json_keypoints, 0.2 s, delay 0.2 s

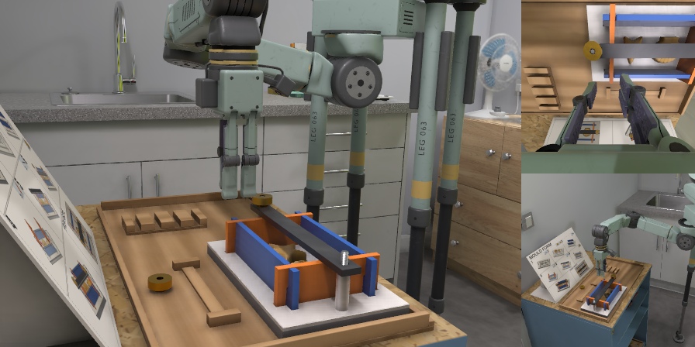R 749 88 924, 0 0 -100, 54 84 0, 37. Base. Camera 1311 523 1095, -80 -56 -22, -57 82 2
{"arm": {"points": [749.4, 87.8, 1044.5, 733.3, 64.1, 924.5, 764.3, 112.2, 924.5]}, "base": [0.0, 0.0, 0.000]}

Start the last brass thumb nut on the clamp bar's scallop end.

{"arm": {"points": [842.0, 76.4, 1008.4, 831.0, 49.3, 888.3, 853.0, 104.0, 888.5]}, "base": [-0.1, 0.1, 0.000]}
